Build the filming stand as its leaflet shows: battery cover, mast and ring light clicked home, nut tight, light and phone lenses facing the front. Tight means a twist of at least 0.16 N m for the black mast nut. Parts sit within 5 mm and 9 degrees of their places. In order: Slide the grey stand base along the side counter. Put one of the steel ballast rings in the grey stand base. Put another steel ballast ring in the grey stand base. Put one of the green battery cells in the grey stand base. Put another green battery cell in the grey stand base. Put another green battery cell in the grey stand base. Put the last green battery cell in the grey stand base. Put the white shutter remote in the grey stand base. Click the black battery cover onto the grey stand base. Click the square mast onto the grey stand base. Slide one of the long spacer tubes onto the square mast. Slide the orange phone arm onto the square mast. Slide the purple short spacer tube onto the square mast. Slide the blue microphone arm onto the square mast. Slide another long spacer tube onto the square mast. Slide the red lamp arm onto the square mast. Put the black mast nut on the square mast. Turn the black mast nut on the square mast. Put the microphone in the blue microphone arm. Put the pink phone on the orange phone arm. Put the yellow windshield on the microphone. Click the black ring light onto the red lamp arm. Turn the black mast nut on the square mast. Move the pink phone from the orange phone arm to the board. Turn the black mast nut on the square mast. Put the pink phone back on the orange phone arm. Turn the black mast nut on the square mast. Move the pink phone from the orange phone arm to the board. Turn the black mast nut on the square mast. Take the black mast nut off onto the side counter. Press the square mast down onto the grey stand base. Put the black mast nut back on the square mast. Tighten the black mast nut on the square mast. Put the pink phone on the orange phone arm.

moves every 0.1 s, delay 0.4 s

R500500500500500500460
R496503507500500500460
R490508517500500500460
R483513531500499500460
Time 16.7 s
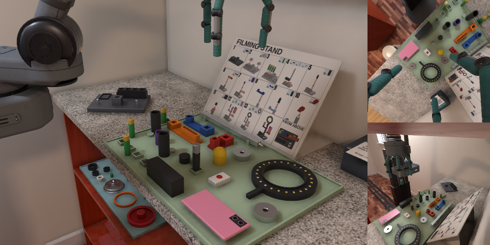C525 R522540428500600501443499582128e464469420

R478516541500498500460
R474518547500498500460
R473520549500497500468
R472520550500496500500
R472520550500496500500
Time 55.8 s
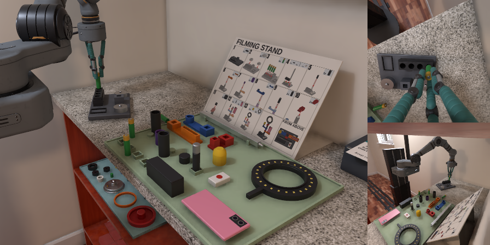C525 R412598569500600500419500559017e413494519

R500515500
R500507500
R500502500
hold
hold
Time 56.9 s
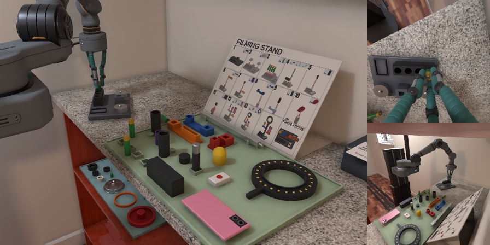C525 R412607569500600500419500559021e413498521

R499499494
R498497483e503490488
R497495472
R498494466
R500493462500499501491
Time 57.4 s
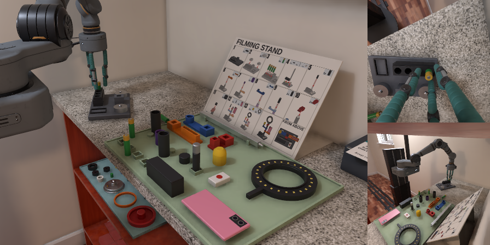C525 R412607568500600500419500559039e413498521

R506492457
R517491452499498500500
R528489452499497500500
R536488455499496501500
R540489458498495501500
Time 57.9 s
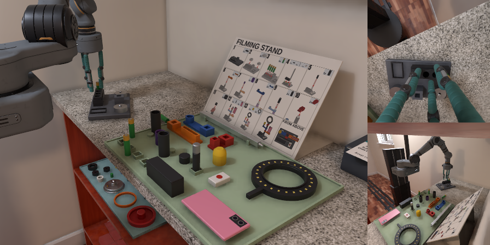C525 R411604552499600501419499558035e416486509

R541490459498495500500
R541490459499495500500
R540490458499496500500
R538491456499496499500
R536493454499495499500
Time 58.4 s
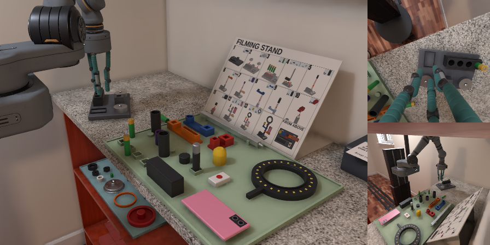C525 R428598527499600501415499552030e429476491

R532495452499495500500
R526502453499497500500
R519511456499498500500e517503474
R512517467e515508484
R506519481499499500500e511510497
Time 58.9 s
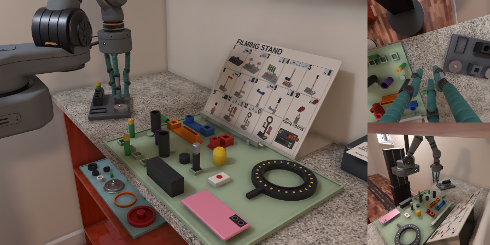C525 R449594503499600501410499545030e441470470

R501515493e506509503
hold
R500501500
hold
hold
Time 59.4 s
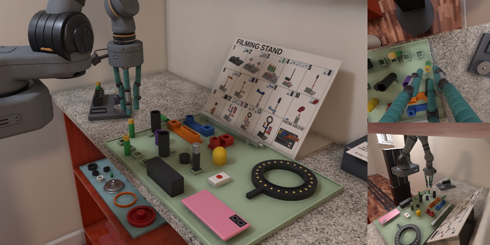C525 R456601486499600500409499541030e448473464

R500505501
R501510501500501499500
R501515500e503510507
R500517500e504514509
R500515499e504513508
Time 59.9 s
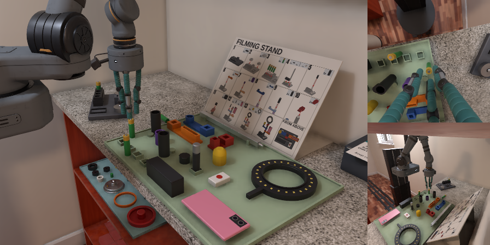C525 R456602486499600500409499541030e449474465

R500510500e502509502
Re501505501
R500501500
hold
R500500500500500500483
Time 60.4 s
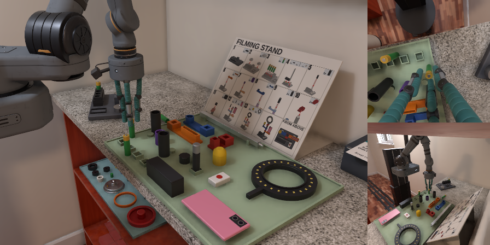C525 R456609486500600499409500542030e450480469

hold
hold
hold
hold
hold
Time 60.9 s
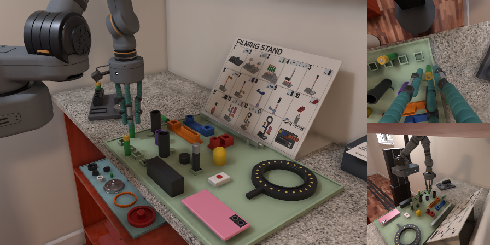C525 R457610486500600500409500542029e451480469

hold
R500496500
R500491500
R500485500
R500481500
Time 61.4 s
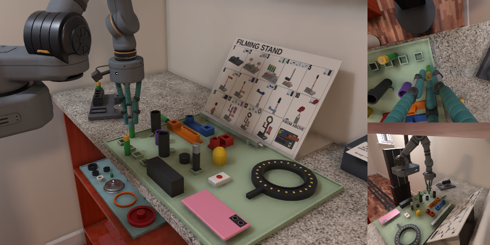C525 R457610486500600500409500542017e451480469

R500483500
R500489500
R500495500
hold
hold
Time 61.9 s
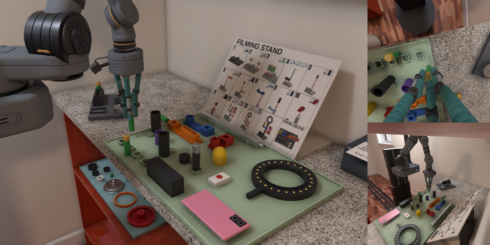C525 R456602486500600500409500542017e448475463

R497489506
R493478513
R485476526500499500500
R478479538
R474483547499499500500
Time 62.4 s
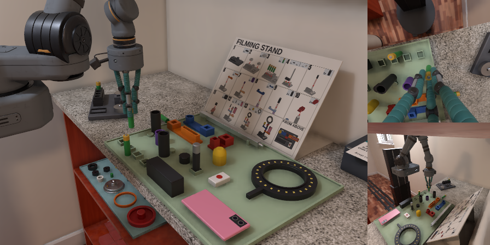C525 R456599487500600500409500542017e447473462

R472487550
R471491551500498500500
R471493551
R471495551501498500500
R471497551
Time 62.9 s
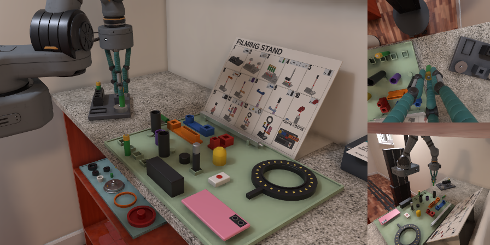C525 R445589507500600499409500541017e439471469

R471499551501498500500
R471501551
R471503551501499500500
R471506550501499500500
R475513544
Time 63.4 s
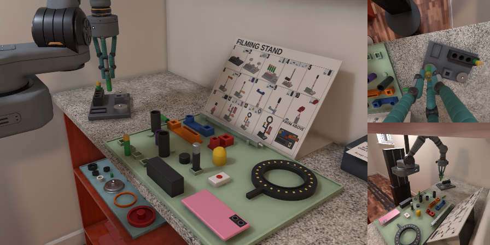C525 R429586534500600498407500538017e429477489

R479519536502499500500
R487521523502499500500
R495519511
R499511503
hold
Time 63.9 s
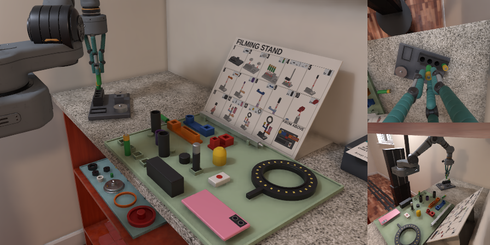C525 R414592559500600498407500536017e419489509

hold
hold
hold
R501503499
R501505499
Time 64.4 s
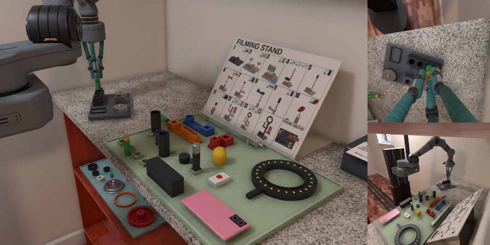C525 R413597562500600500407500536017e417493512

R500506499
R500508500
R500513500
R500518500
R500518500
R500514500
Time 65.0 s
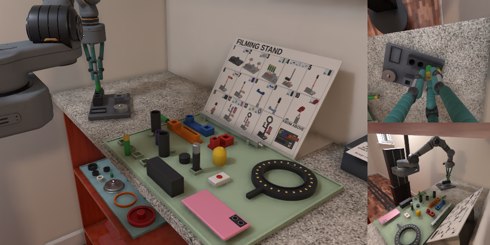C525 R413599562500600499407500536017e417494513

R500507500
hold
hold
R500501500500500500522
hold
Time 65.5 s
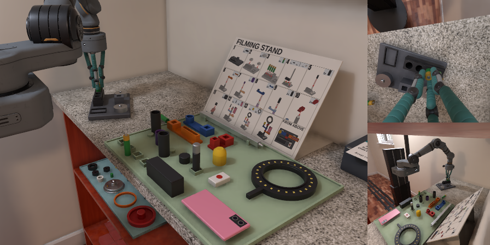C525 R413607562500600499407500536017e417498515

hold
hold
hold
hold
R501499494
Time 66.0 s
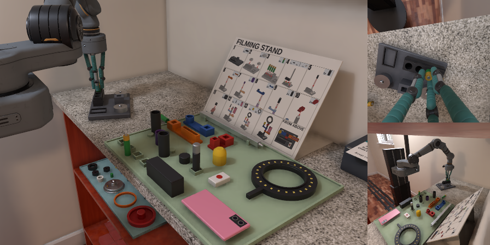C525 R413607562500600500407500536026e417498515

R503496482e505491486
R505494471e507486480
R506494466e507483478
R506494461500500500491e507480474
R508493454499501500500e509479469
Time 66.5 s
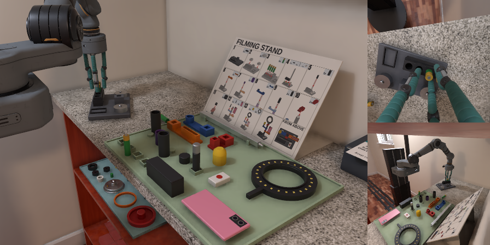C525 R413607560500600500407500536039e418497512

R511492448
R514491444
R517490443
R519490444499501501500
R521491445
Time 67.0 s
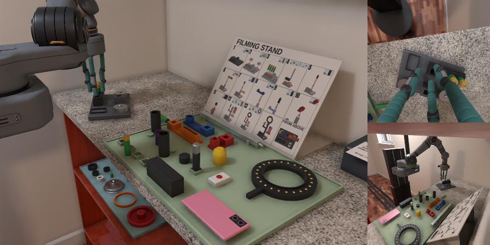C525 R417603539500600500407500536032e423485496

R523490445
R525490446498501500500
R527491448
R529492449499501500500e518493451
R531492449499501500500e516496446
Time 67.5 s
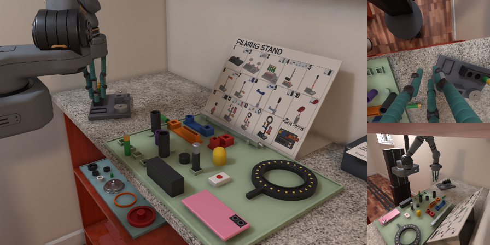C525 R427598508500600501407499537030e431474474

R532493447499501500500
R532496449499501500500
R531503456
R529512460499501500500
R522518469
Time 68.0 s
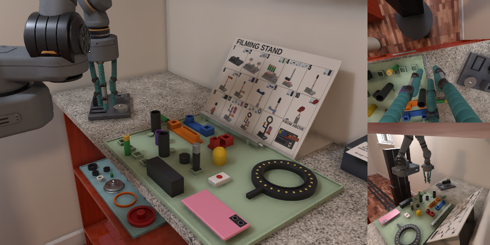C525 R442593480500600501408499539030e439469447

R512520484
R504516495
R501508500499500499500
hold
hold
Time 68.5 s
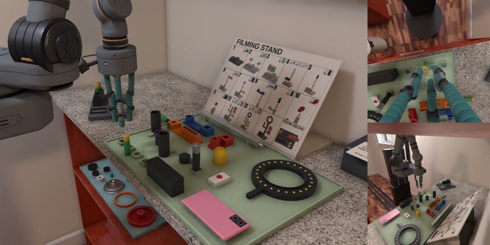C525 R456598459499600501408499540030e448471440

R501504500
R500509501e502508503
R500515501e503512504
R500518499
R500515499
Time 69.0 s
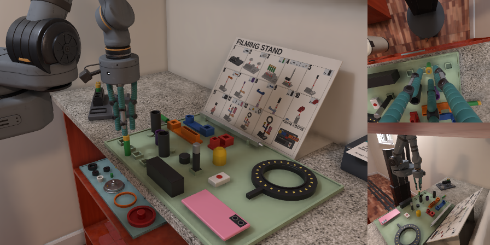C525 R457602458500600500408500540030e449472443

R500510501
hold
R500501500
hold
R500500500500500500483
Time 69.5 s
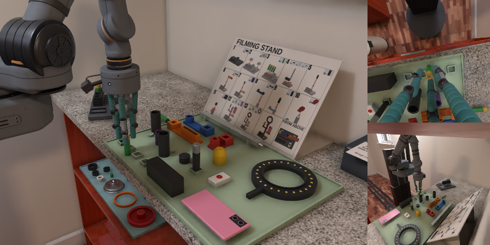C525 R457610459500600500408500540030e451479447

hold
hold
hold
hold
hold
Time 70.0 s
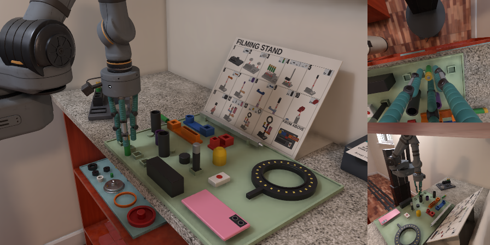C525 R457610459500600500408500540025e451479447

R500499500500500500495
R500496500
R501492499
R501486499
R500481500
R499483500
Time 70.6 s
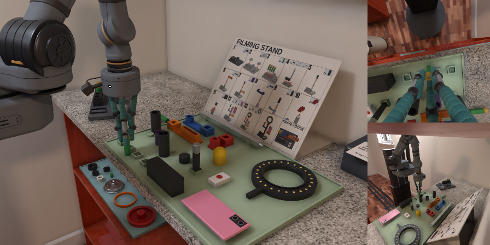C525 R457610459500600500408500540017e451478447

R500488500
hold
Re490506484
R500500500
hold
